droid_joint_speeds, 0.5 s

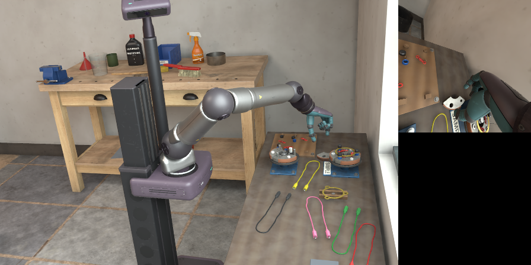R joints 35 51 83 97 -69 44 12, 574 204 97, 16 -9 -98, 66 75 3, 37, tips 15 10 124, 15 81 125, 6 43 75, -10 40 66, -22 39 59. Torso joints 571. Base. Camera 662 -1427 829, -31 87 -39, 95 29 -10

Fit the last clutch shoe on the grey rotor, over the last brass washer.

[-0.15, -0.22, -0.31, 0.24, -0.68, -0.23, 0.57, 0.84, 0.002, 0.029, -0.005, 0.003, -0.033, -0.006, 0.001, 0.001, -0.001, 0.000, 0.002, 0.000, 0.002, 0.000, 0.000, -0.002, 0.000, 0.000, 0.000]
